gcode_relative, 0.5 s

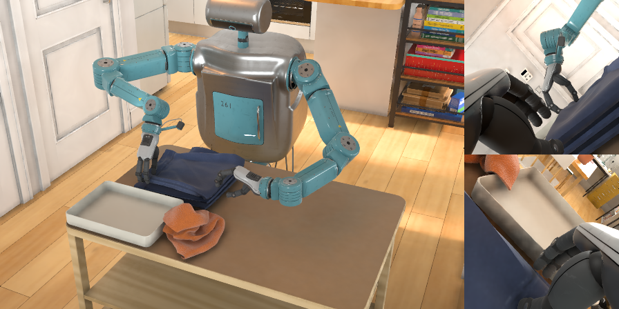R 539 -140 854, 0 0 -100, 100 9 0, 40, tips 15 19 124, 21 74 126, 4 75 125. L 539 133 875, 0 -75 -67, 0 67 -75, 30, tips 15 -24 124, 21 -69 125, 4 -69 126. Base. Camera 1949 810 1829, -80 -37 -47, -42 91 0

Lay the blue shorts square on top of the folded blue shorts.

T1 G91 G1 X0.0 Y0.0 Z0.0 A0.0 B0.0 C0.0 S23.6
T1 M100 (thumb) -0.1 8.1 0.1
T1 M100 (index) 0.0 -11.1 0.1
T1 M100 (middle) 0.0 -7.4 0.0
T2 G91 G1 X0.0 Y0.0 Z0.0 A0.0 B0.0 C0.0 S30.0
